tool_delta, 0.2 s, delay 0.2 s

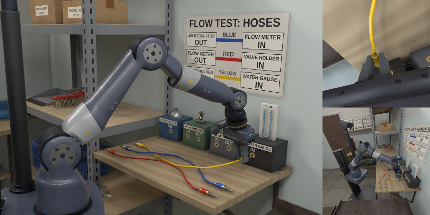R 287 431 1156, 22 97 13, -54 0 84, 15. Base. Camera 1345, 0 21 98, 100 -1 0

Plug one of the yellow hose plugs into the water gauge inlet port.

R492506504494500481486 B500500500
